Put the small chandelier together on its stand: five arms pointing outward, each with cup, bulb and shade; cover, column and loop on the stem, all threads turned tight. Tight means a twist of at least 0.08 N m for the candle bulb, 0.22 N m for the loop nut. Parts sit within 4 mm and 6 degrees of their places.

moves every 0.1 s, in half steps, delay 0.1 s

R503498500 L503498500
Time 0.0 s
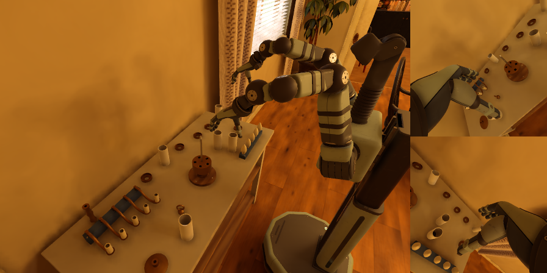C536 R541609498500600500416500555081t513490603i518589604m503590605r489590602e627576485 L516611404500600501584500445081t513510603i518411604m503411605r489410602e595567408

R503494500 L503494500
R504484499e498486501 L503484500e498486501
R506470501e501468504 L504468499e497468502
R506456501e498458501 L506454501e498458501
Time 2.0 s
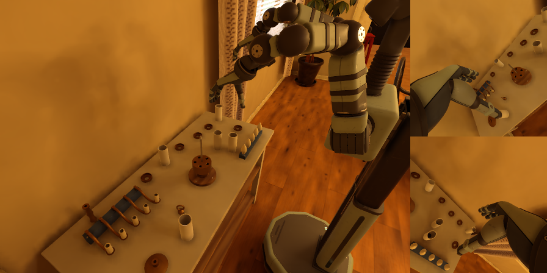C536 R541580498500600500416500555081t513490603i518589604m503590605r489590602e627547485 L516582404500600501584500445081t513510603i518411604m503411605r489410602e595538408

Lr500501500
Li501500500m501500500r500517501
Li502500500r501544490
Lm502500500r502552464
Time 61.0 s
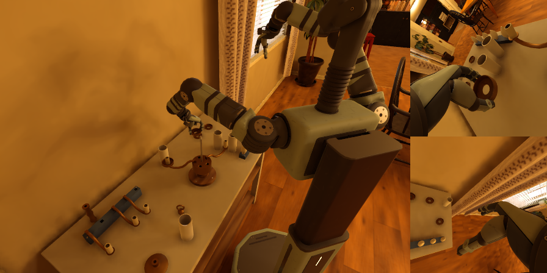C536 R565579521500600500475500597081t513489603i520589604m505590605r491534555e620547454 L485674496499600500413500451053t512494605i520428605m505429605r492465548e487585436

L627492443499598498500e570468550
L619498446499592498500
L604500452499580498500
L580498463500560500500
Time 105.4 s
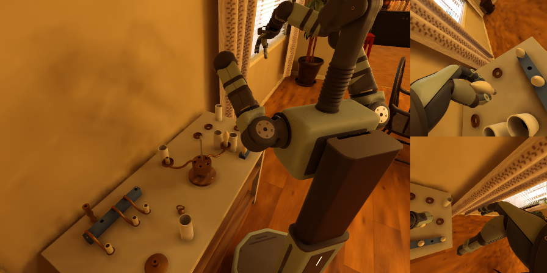C536 R565579521500600500475500597081t513489603i520589604m505590605r491534555e620546454 L541659520501600501499501400025t513480604i521442606m505443605r492465548e517566448

L395438463500406503500r499499499
L394450455500406503500
L392466446498406501500
L392480439498406501500
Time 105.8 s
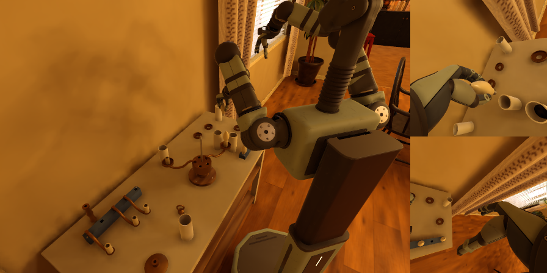C536 R565579521500600500475500597081t513489603i520589604m505590605r491534555e620546454 L518647511500600501562501422025t514480604i521442606m505443605r491464547e518557441

L389492431498406501500
L391498427498406501500
L394504422498406501500
L401510417498406501500
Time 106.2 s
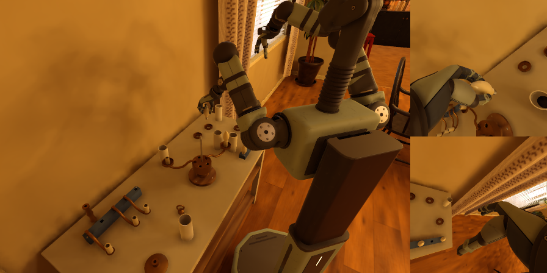C536 R565579521500600500475500597081t513489603i520589604m505590605r491534555e620546454 L495645497500600501598500479025t514480604i521442606m505443605r491464547e516557440

L409518411498406501500e489522516
L412526406498406501500e489524516
L418530404500408503500e481530514
L421534401501406502500e466540511
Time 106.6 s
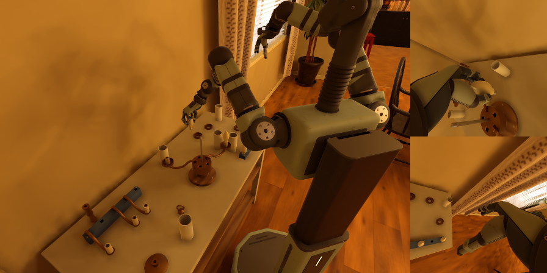C536 R565579521500600500475500597081t513489603i520589604m505590605r491534555e620546454 L474650478500600500588500547025t514480604i521442606m505443605r491464547e512561441

L423536403501408502500e458546507
L424536402500410500500e451552504
L429534408498416501500e453554500
L440528420500428503500
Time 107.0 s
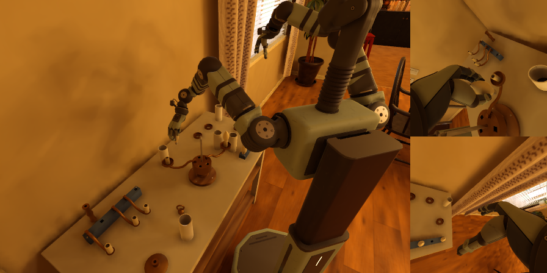C536 R565579521500600500475500597081t513489603i520589604m505590605r491534555e620546454 L457658458501600500539500592025t514480604i521442606m505443605r491464547e503569442

L457520439500446503500
L474512462500464500500
L489506478500480500500
L496502488500492500500
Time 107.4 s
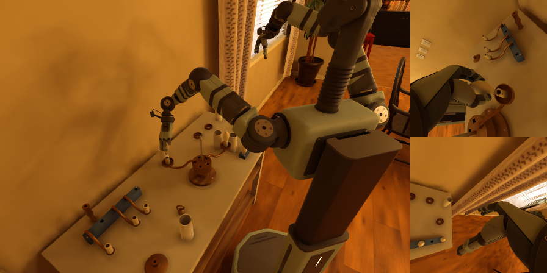C536 R565579521500600500475500597081t513489603i520589604m505590605r491534555e620546454 L448663447501600500504500600025t514480604i521442606m505443605r491464547e494578440

L500500493501496502500
hold
hold
hold
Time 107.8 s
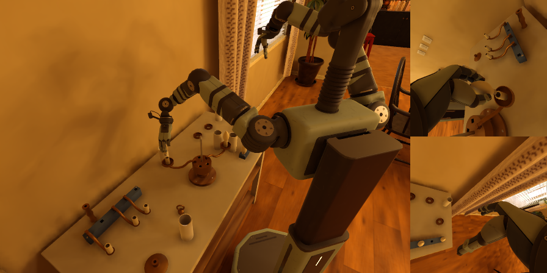C536 R565579521500600500475500597081t513489603i520589604m505590605r491534555e620546454 L448663446500600500501500600025t514480604i521442606m505443605r491464547e493579440

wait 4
L506496498
hold
hold
hold
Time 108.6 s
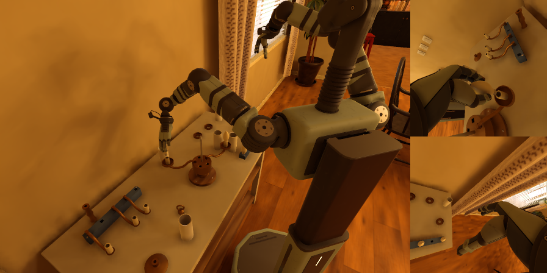C536 R565579521500600500475500597081t513489603i520589604m505590605r491534555e620546454 L448663446500600500501500600025t514480604i521442606m505443605r491464547e493579440

L503500498
L504504499
L506506498500500497500
L506508498
L503508498t501484496
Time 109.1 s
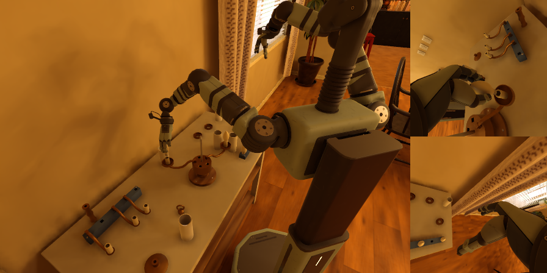C536 R565579521500600500475500597081t513489603i520589604m505590605r491534555e620546454 L448664446501600500501500600025t514480604i521442606m505443605r491464547e493579440

L503508498
L503510498
L505510496
L503508498
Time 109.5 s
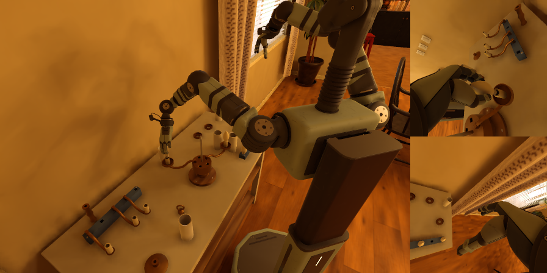C536 R565579521500600500475500597081t513489603i520589604m505590605r491534555e620546454 L449667446501600500501500600025t513480604i521442606m505443605r491464547e492581440

L503508498
L503510498
L503510498
L503508498
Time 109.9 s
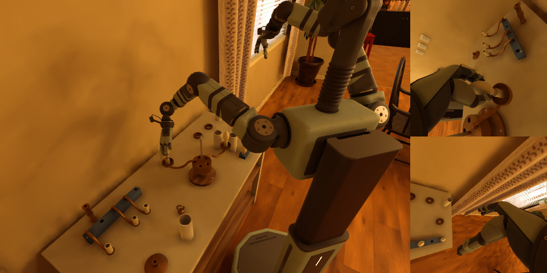C536 R565579521500600500475500597081t513489603i520589604m505590605r491534555e620546454 L449669446501600500501500600025t513480604i521442606m505443605r491464547e492582440

L504506499
L506504498502500499500
L503498498500500500500
L504496499500500500500
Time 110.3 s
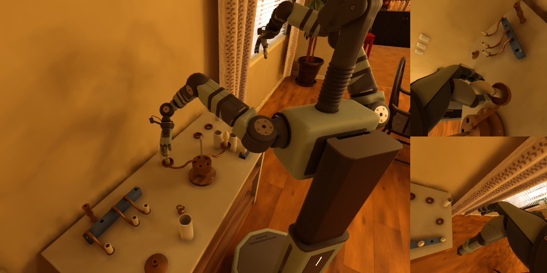C536 R565579521500600500475500597081t513489603i520589604m505590605r491534555e620546454 L448670446501600501501499600024t514480604i521442606m505444605r491464547e491583440

L504498499
hold
hold
hold
L505498496502546499500
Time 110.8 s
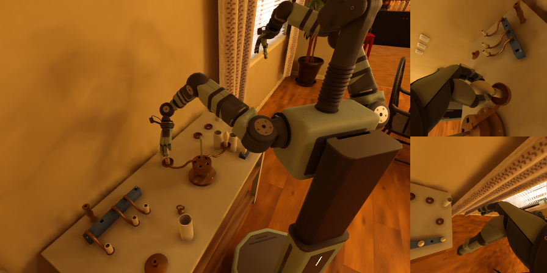C536 R565579521500600500475500597081t513489603i520589604m505590605r491534555e620546454 L448670446501600501501499600025t513480604i521442606m505444605r491464547e491583440

L505498496502594499500t501481494i498512496m500508497
L505498496500612500500t501480494
L503498498501614502500
L503498500500616500500
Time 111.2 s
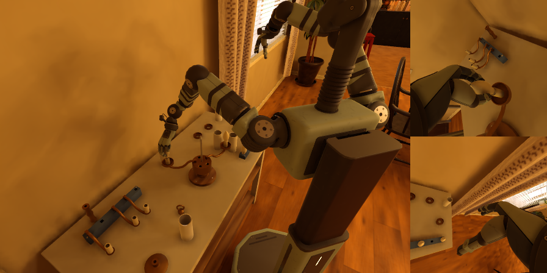C536 R565579521500600500475500597081t513489603i520589604m505590605r491534555e620546454 L448670446502600500552499586024t514479604i521442605m505444605r491464547e492573435

L502500499500616500500
L502500499502614499500
L503500498502612499500
L503498498500606500500
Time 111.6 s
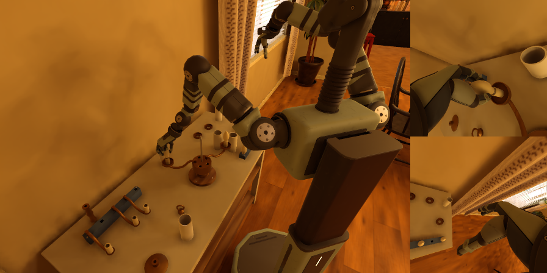C536 R565579521500600500475500597081t513489603i520589604m505590605r491534555e620546454 L448670446501600500598499518024t514479604i521442605m505443605r491464547e491562424

L503498498500600500500
L503500498502596499500
L503500498502596499500
L504500499502598499500e479516456
